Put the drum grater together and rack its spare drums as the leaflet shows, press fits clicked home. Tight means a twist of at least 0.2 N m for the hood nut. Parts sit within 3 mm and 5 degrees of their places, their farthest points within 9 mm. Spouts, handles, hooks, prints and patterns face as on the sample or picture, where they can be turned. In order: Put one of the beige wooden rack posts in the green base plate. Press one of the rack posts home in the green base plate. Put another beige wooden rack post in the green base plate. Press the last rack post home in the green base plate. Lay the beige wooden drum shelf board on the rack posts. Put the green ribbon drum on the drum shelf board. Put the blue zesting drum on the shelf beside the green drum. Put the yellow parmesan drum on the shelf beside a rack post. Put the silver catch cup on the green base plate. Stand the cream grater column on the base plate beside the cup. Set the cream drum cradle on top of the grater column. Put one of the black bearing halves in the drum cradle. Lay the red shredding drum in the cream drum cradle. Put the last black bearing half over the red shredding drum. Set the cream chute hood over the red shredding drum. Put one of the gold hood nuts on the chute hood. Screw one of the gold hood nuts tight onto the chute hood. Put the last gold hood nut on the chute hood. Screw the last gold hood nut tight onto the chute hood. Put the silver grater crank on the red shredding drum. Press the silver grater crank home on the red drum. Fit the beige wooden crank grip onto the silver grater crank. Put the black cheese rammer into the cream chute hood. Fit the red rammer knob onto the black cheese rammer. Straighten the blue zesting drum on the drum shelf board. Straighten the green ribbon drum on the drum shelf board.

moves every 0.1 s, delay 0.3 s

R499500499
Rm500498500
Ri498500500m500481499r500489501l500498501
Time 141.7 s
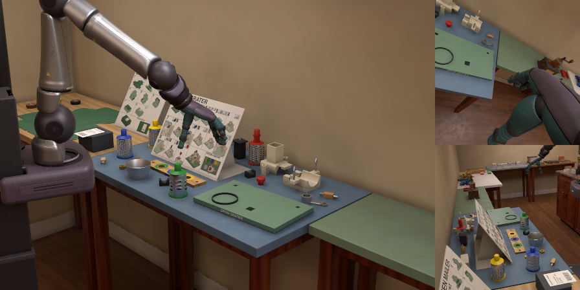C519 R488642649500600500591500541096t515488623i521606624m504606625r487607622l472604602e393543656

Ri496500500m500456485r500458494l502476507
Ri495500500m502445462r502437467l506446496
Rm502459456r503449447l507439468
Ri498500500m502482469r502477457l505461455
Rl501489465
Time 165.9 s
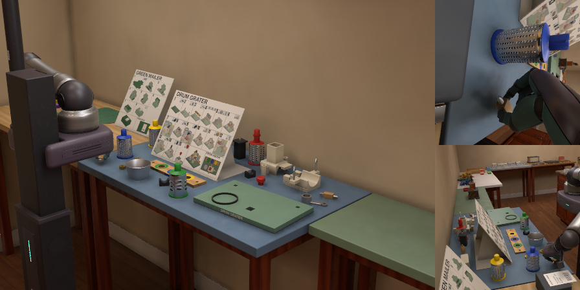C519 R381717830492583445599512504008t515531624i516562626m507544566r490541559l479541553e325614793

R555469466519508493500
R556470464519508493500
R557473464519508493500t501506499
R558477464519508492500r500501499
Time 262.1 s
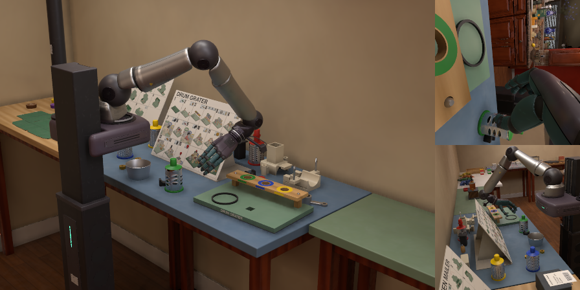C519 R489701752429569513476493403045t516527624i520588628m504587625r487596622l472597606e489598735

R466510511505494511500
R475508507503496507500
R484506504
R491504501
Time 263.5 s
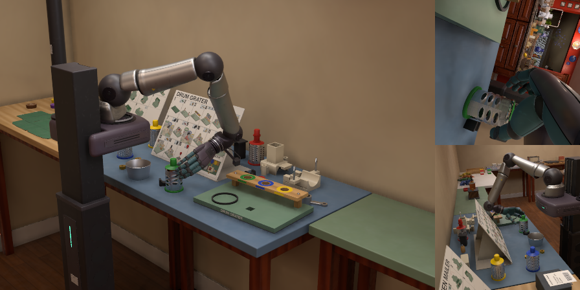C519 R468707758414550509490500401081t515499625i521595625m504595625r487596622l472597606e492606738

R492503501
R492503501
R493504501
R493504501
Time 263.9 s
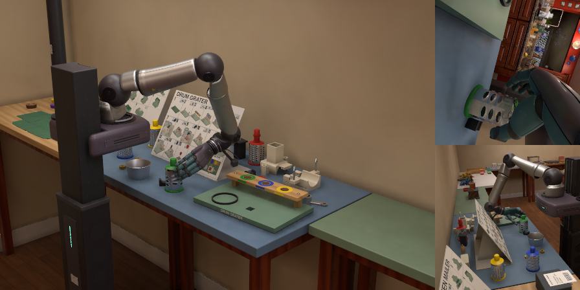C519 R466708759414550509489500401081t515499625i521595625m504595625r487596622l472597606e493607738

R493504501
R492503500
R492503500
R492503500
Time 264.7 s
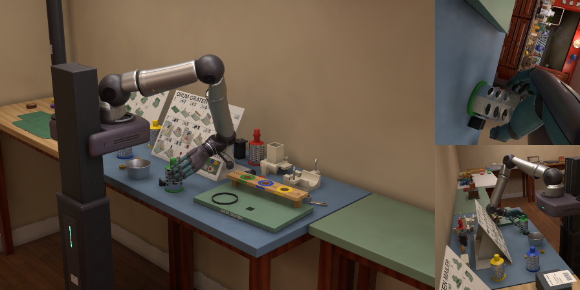C519 R462711759414550509489500401081t515499625i521595625m504595625r487596622l472597606e493608738

hold
hold
hold
hold
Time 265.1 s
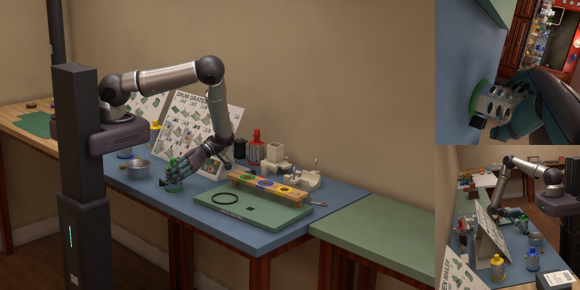C519 R461712760414550509489500401081t515499625i521595625m504595625r487596622l472597606e493609738

R498500500
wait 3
Rt500504500i500496500m500495500r500495500l500497501
hold
Rt500504500i500496500m500495500r500495500
Rt500504500i500496500m500495500r500495500l500491502
Rt499504500i500496500m500495500r500495500l500489502
Rt499504500i500496500m500495500r500495500
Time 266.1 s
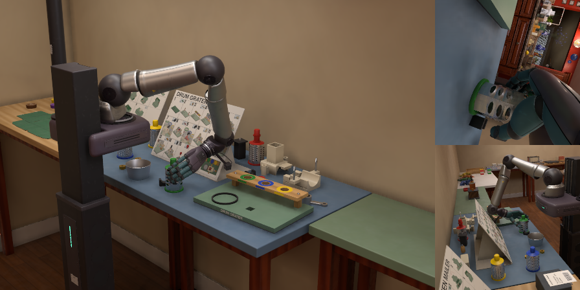C519 R461712760414550509489500401073t516503625i521591625m504591625r487591622l472594607e493609738

Rt500504500i500496500m500495500r500495500l500494500
Rt500504500i500495500m500495500r500495500l500495500
Rt500504500i500495500m500495500r500495500l500495500
Rt500499500i500495500m499500500r500495500l500495500
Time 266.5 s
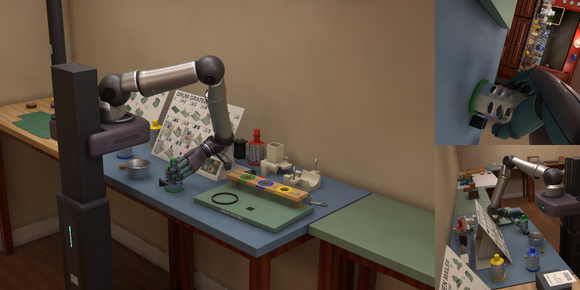C519 R461712760414550509489500401064t515507625i521586625m504585625r487586622l472583609e493609738

Rt500501500i501500500m500499500r500496500l500501500
Rt501514499i500495500m500497499
Rt502526497i500490499m500494499
Rt502531495i500486498m500492498r500497499
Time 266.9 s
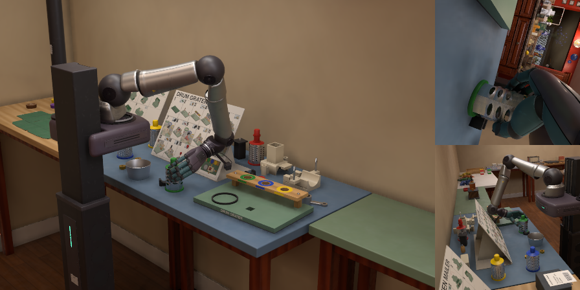C519 R461712760414550509489500401060t515507625i521582626m504582626r487580622l472577609e493609738

Rr500496499
Rt501530494i500483498m500489498l500497500
hold
hold
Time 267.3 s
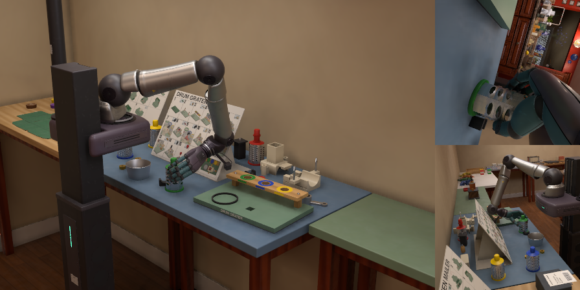C519 R461712760414550509489500401056t516511624i521582625m504582625r487580621l472580609e493609738

R499499500
R499496500
R499491500500500499500
R500485500499500498500
R500481500498501495500
R502482502496503491500
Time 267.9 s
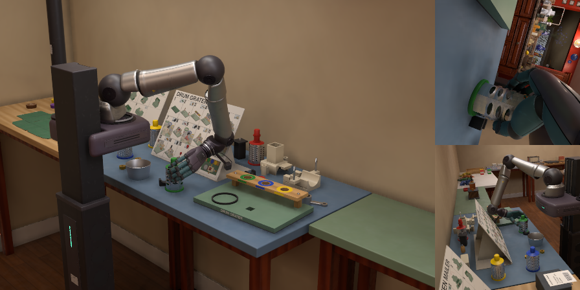C519 R461711760414550509489500401056t516511624i521582625m504581625r487580621l472577609e493608738

R503484503494505486500
R505488504492506483500
R505490504491506481500
R505492505491507480500
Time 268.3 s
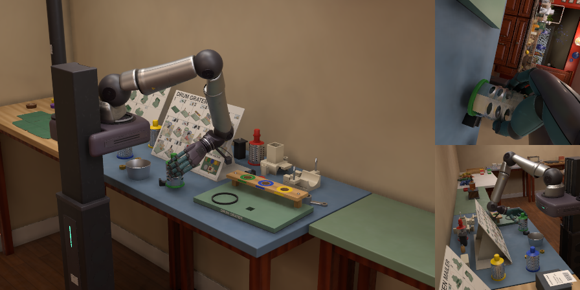C519 R461706760418556509487498401056t516511624i521582625m504581625r487580621l472577609e491600738

R505493505491507480500
R505493505491507479500
R505493505491506479500
R505493505491506479500
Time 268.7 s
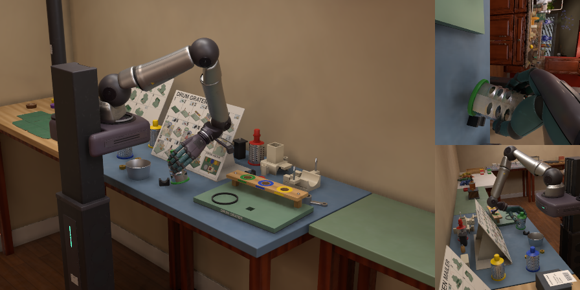C519 R464704762432573508479491403056t516511624i521582625m504581625r487580621l472577609e487591741

R505493505491506480500
R504495505492506481500t500530494m501490498r501496500
R503496505492506482500
R503498504493506483500
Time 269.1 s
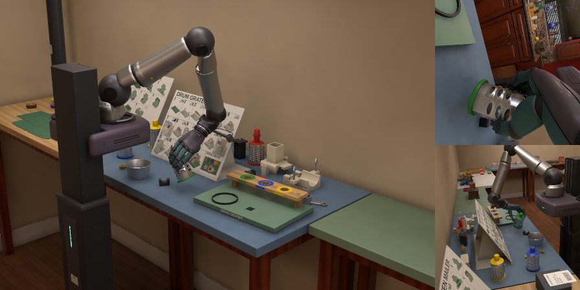C519 R467702763452587504469487406056t516511624i521582625m504581625r487580621l472577609e484583746

R503500504493506483500
R503503504492506482500
R503505505491506480500
R503505505491506480500
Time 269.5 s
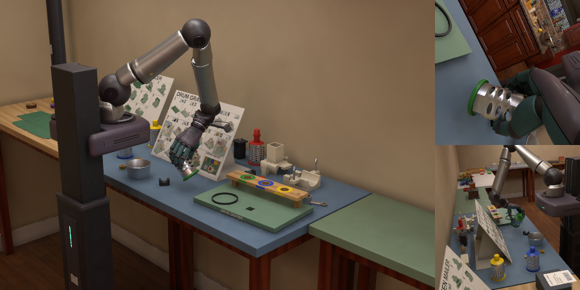C519 R469702765470596498460486409056t516511624i521582625m504582625r488580622l472577609e481579752

R504505505491507479500
R504506505491507479500
R503506505491507479500
R503507506491506479500
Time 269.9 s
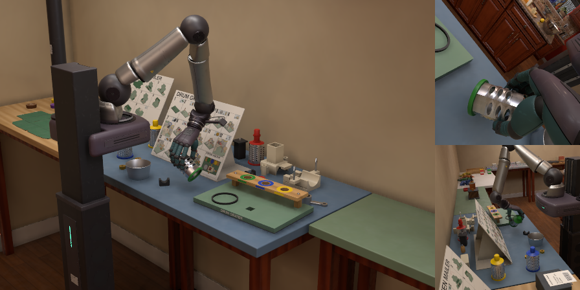C519 R471704766491599490451487414056t516511624i521582625m504582625r488580622l472577609e480577760

R504507505491507479500
R504507506491507479500
R504507505491507479500
R504509505492506480500
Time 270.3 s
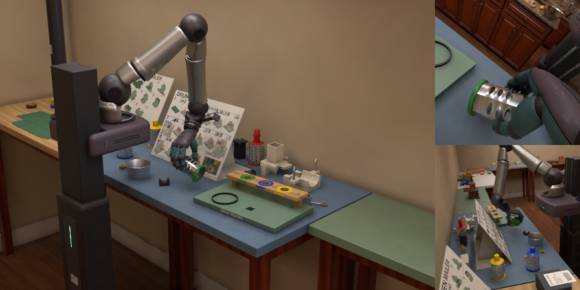C519 R473706768514597479442491419056t515511624i521582625m504582625r488580622l472577609e479579771

R503511504493505483500
R502514503495504488500
R501515501496503492500
R500513500
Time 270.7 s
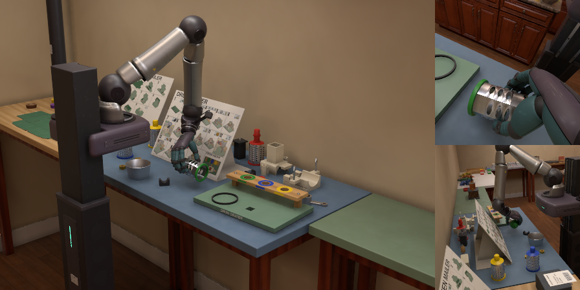C519 R476708769533589468435497424056t515511624i521582625m504582625r488580622l472577609e478583783

R500509499
R500505499
hold
hold
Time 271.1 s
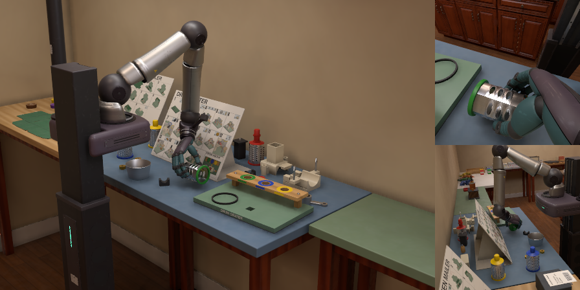C519 R477713770540584463432500427056t515511624i521582625m504582625r488580622l472577609e479588788

hold
R499500499
R499502499
R499504499500499499500
R500506499
R500507499
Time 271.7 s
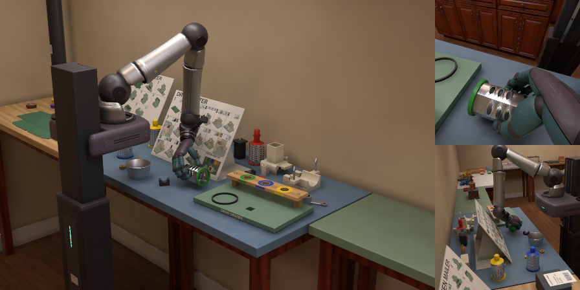C519 R477714770540584463432500427056t515511624i521582625m504582625r488580622l472577609e479588788

R499507498
R499507498500499500500
R499506498
R499505499499499499500
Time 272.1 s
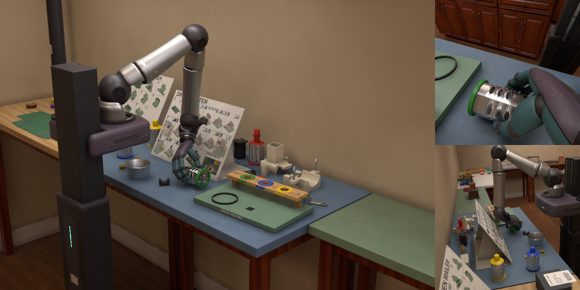C519 R477716770541583463433500426056t515511624i521582625m504582625r488580622l472577609e479591790

R500499499500500500500
hold
R500499499
hold
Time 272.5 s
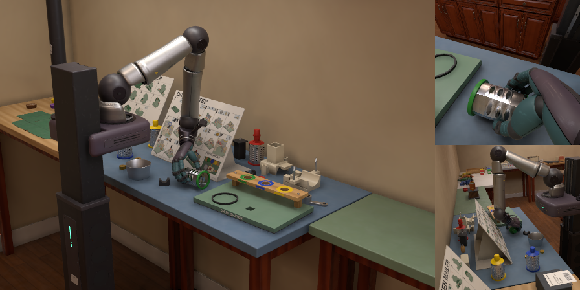C519 R477717769542583463433500426056t516511624i522582625m504581625r488579622l472577609e480592791

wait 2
Rt499522497i499488499m500493499r500497499
Rt500506500i500497500m500498500r500499500
Rt500499500i500501500m500501500r500501500l500501500
Rt500497500i500503500m500503500r500504500l500504500
Rt500495500i500505500m500505500r500507500l500507500
Rt499489500i500513500m500512500r500513500l500517498
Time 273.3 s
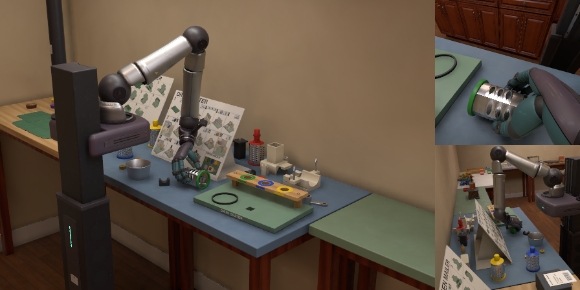C519 R477717769541583463433500426059t516509624i521582626m504582625r488580622l472577609e480591790

Rt499492500i500509500m500509500r500510500
Rt500496500i500504500m500505500
Rt500501500
hold
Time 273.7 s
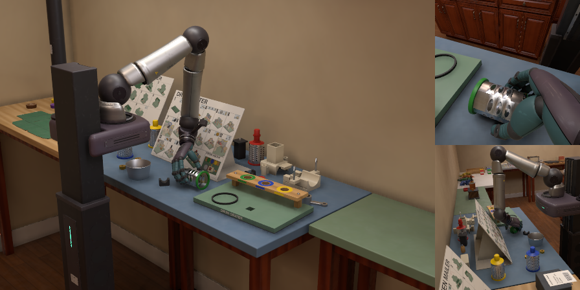C519 R477717769541583463433500426079t515500625i521594626m504593625r488592622l472593608e480591790

hold
R500499499502500502500
R501499498504500504500
R503498497508500508500
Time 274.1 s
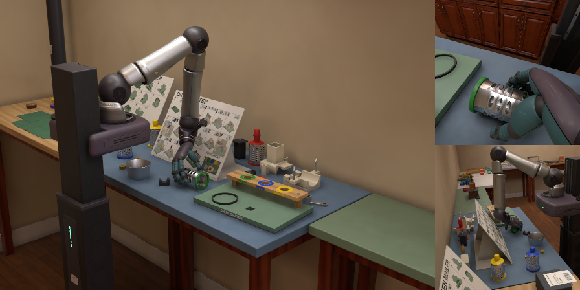C519 R477717769541583463433500426078t515500625i521593626m504593625r488593622l472595607e480591790

R504498496511500512500
R505497496513500515500
R505497495514500516500
R505498495515500516500
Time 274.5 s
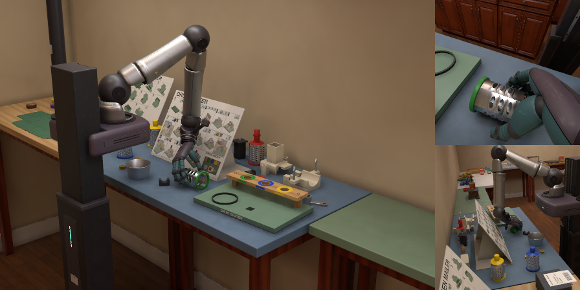C519 R477717769535588469433500426078t515501625i521593626m504593625r488593622l472595607e481589784

R505498495515501516500
R505498495516501517500
R505498495515501517500
R505498495515500516500
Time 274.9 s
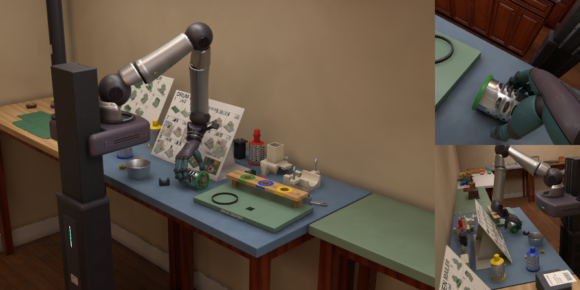C519 R478717768518597484433500426078t515501625i521593626m504593625r488593622l472595607e484585768

R505499495514500515500
R503499496511500512500
R502500497508500509500
hold
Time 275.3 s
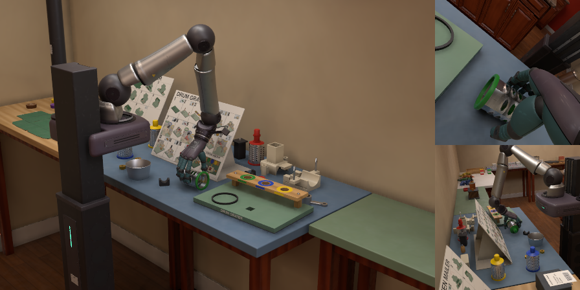C519 R479716768499600501432500426078t515501625i521593626m504593625r488593622l472595607e486586753

hold
hold
hold
R498499498
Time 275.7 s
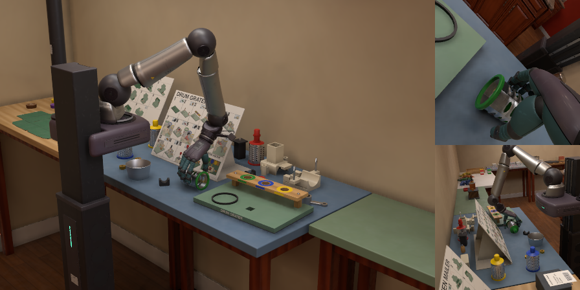C519 R480716767491599508432500426078t515501625i521593626m504593625r488593622l472595607e486587747

R498499497
R497499496500499500500
R497500495
hold
hold
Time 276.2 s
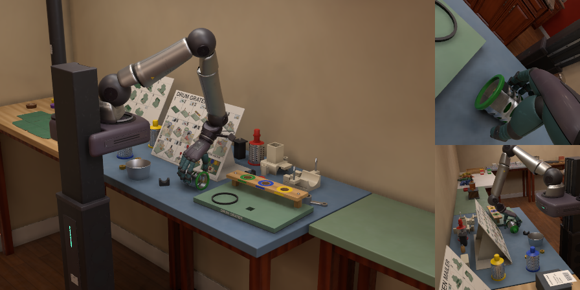C519 R479716767492599508432500426078t515501625i521593626m504593625r488593622l472595607e486587747

hold
hold
Rt500504500i500496500m500495500r500496500l501496502
hold
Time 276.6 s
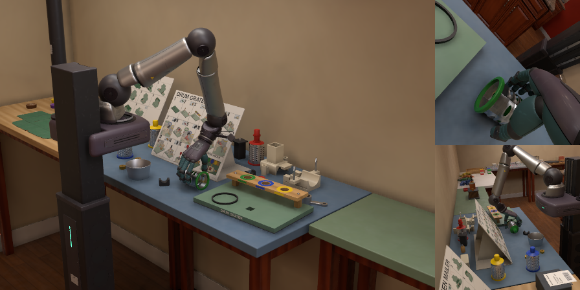C519 R479716766491599508433500426078t515501625i521593626m504593625r488593622l472595607e486587747

Rt500504500m500495500r500496500
Rt500504500i500496500m500495500r500496500l500493501
Rt500504500m500495500r500495500
Rt500504500i500496500m500495500l500494500
Rt500504500i500496500m500495500r500495500l500496500
